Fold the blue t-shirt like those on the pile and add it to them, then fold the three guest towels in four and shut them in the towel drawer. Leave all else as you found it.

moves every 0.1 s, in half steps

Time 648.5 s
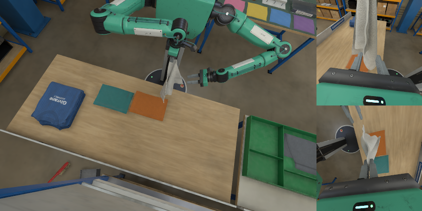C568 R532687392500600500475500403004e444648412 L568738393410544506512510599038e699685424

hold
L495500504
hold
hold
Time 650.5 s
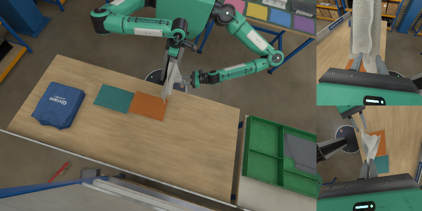C568 R532687392500600500475500403004e444648412 L556744393410544506512510599038e692694414

hold
hold
hold
hold
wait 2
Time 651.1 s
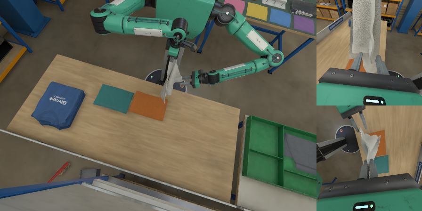C568 R532687392500600500475500403004e444648412 L556744393410544506512510599038e691694414

L497500505500500500485
L498500508500500500472
hold
L499498506
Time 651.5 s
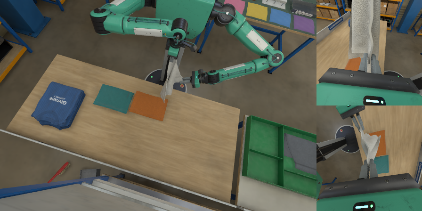C568 R532687392500600500475500403004e444648412 L556744393410544506512510599010e692694414

hold
hold
L498498504500500500495
L498498504500500500495
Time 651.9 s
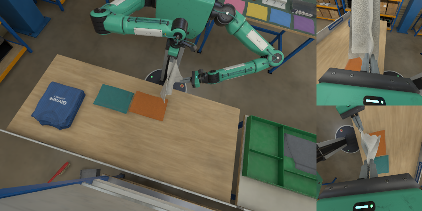C568 R532687392500600500475500403004e444648412 L557744394410544506512510599003e692694415

hold
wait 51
R504500502 L510496499501500494500
R508502502 L522492494501500489500
R515504501 L535488490501502485500
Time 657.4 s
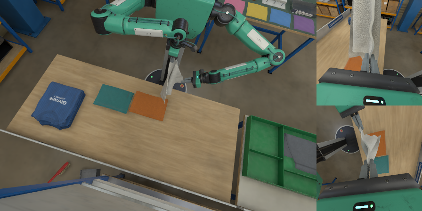C568 R533688391500600500475500403004e445648411 L559744393412547506512509599003e693691415

R518506501 L546486486501502482500
R521510502 L552484485502502479500
R521510502 L554482484503504477500
R522510501 L555480482502504476500
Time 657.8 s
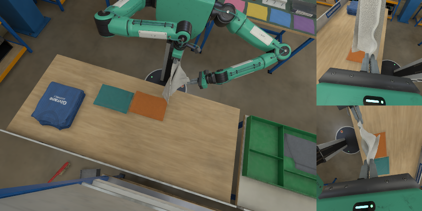C568 R538690391500600500475500403004e449649409 L571741389420560509515505599003e697684419

R523512499 L555478482502504476500
R521514500 L557476483500504475500
R521514502 L556474485498504474500
R521514502 L554474484496504473500
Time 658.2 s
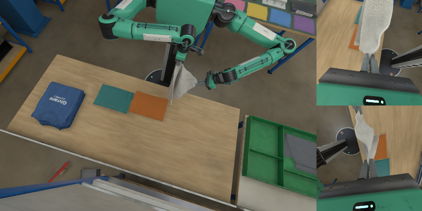C568 R543693390500600500475500403004e453650407 L583736384433574511519502598003e700678423

R520516502 L554472484495504472500
R521516500 L553470486495502472500
R521518500 L553466486495502472500
R520520502 L553464486495504472500
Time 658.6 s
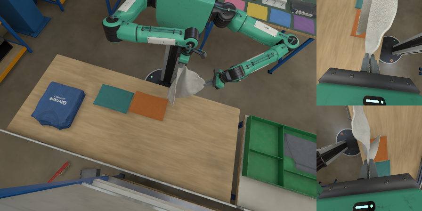C568 R548697390500600500475500403004e458652405 L596730380450586509521501598003e701674425

R520520504 L552464487496504470500
R520520504 L551464489494504469500
R521522502 L551460489494502469500e498486492
R521524502 L551458489494502469500
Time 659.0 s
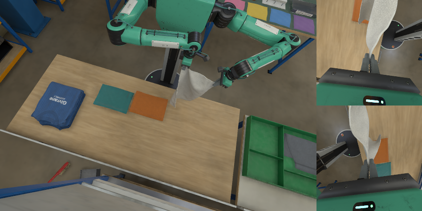C568 R552702390500600500475500403004e462654403 L606723377468595507523501597003e701671425

R520524504 L549458490492502468500
R518524505 L543458492493502471500
R516522504 L538460493494502474500
R514518503 L530466496496502478500
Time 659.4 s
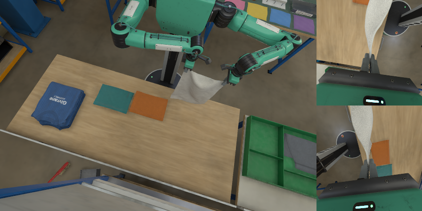C568 R557707390500600500475500403004e466657402 L617714374489599502524501597003e700670423

R510512503 L522474498496502482500
R504506505 L512484499
L501494503499500497500
R498498504 L498498504
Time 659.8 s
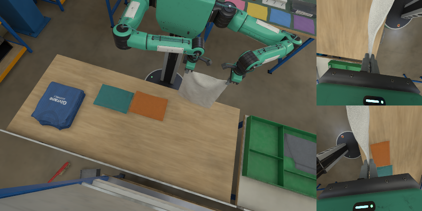C568 R559710390500600500475500403004e468658401 L621710373500600500525500597003e699670422

hold
hold
hold
hold
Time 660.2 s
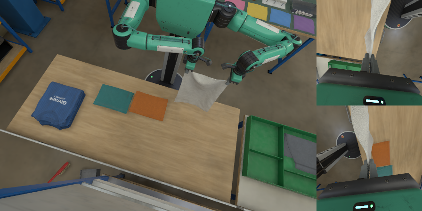C568 R559710390500600500475500403004e468658401 L621710373500600500525500597003e699670422

R497496505
hold
hold
hold
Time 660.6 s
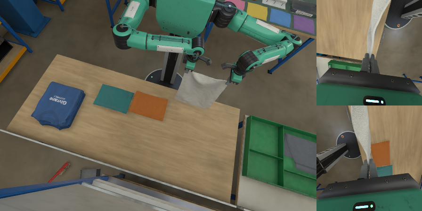C568 R559710390500600500475500403004e468658401 L621710373500600500525500597003e699670422

hold
hold
hold
hold
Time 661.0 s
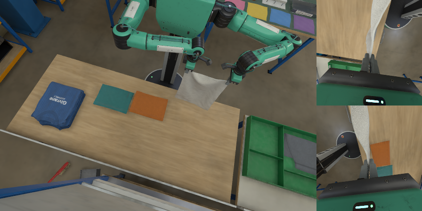C568 R559710390500600500475500403004e468658401 L621710373500600500525500597003e699670422

hold
hold
hold
hold
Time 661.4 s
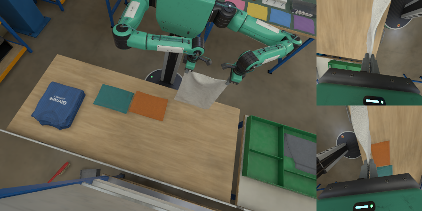C568 R559710390500600500475500403004e468658401 L621710373500600500525500597003e699670422

hold
hold
hold
hold
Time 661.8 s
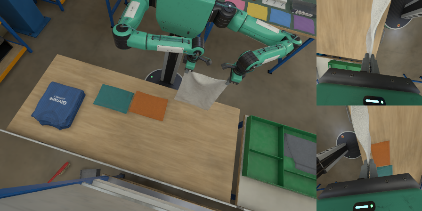C568 R559710390500600500475500403004e468658401 L621710373500600500525500597003e699670422

hold
hold
hold
hold
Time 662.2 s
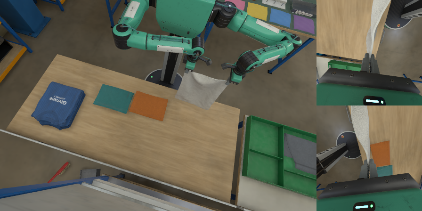C568 R559710390500600500475500403004e468658401 L621710373500600500525500597003e699670422

hold
R500508509 L501508510
R502520517 L505520516
R505532525 L508532523
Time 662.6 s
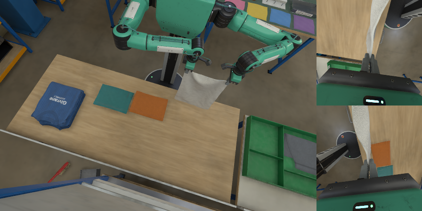C568 R559711391500600500475500403004e468660401 L622711374500600500525500597003e700670424

R505542525 L511540522
R501552514 L507550513
R497556501e505526498 L500556500
R491554484 L496554482
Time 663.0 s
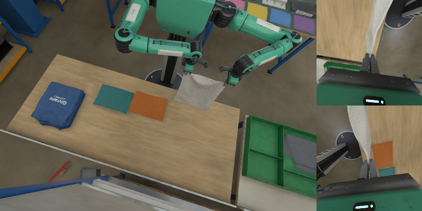C568 R560723394500600500475500403004e468665401 L624723377500600500525500597003e702671427

R487548470 L490550467
R484546462500500500500 L487546461e486512467
R486546463 L486544463e482510465
R486546463 L489542462
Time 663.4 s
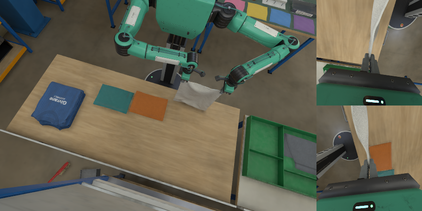C568 R558734386500600501475501403004e467671401 L622734368500600500525500597003e699674421

R488544464 L488544464
R487544461 L489544462
R487544461 L487542461
R486542458 L486540458
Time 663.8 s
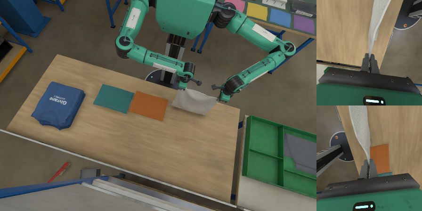C568 R555745377500600501475501403004e467677401 L620745360500600500525500597003e695678414

R486542458e509520500 L486540458
R486542458e512516499 L486540458
R488540459 L486540458
R486540458 L486540458
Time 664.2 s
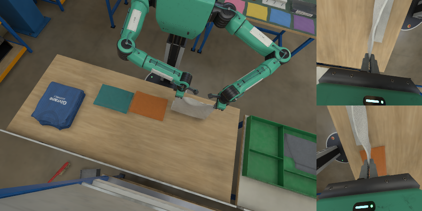C568 R553753368500600501475501403004e469681401 L617753351500600500526500597003e689682407

R486538458 L486540458
R486538458 L486540458
R486538458497500501500 L486538458
R486538458 L487538457
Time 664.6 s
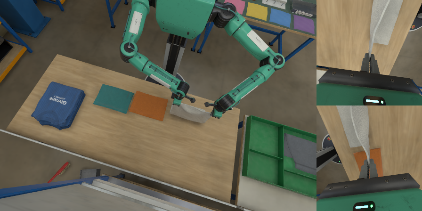C568 R550762358500600501475501403004e472687402 L615763341500600500526500597003e682687400

R487538457 L487538457
R485538456 L485538456
R485536456 L485538456e458518468
R488534459 L486536458
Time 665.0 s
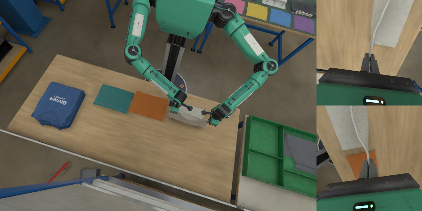C568 R548772347499600501475500403004e478692402 L612773330500600501526500597003e674692394

R488528464 L488530464
R490522472 L490522472
R492514482 L493516480
R495506493 L496506491
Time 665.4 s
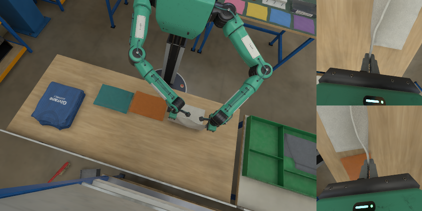C568 R546778340499600501475500403004e483696403 L610779322500600500526500597003e668695390

hold
hold
hold
L499498502
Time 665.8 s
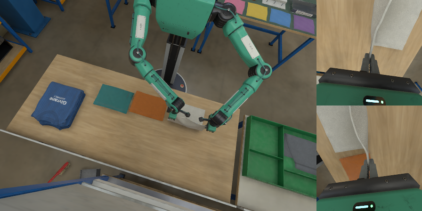C568 R545778339499600500475500403004e483696403 L610779322500600500526500597003e668695390

R499498502
hold
hold
hold
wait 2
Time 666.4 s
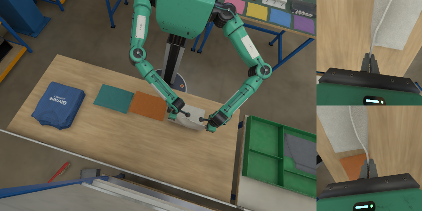C568 R546779339499600500475500403004e483696403 L610780322500600500526500597003e668695390

hold
hold
R501504512497500501500 L501504512497500501500
R505512521493500501500e496500500 L505512521493500501500
R508522532490500501500 L511522531490500501500
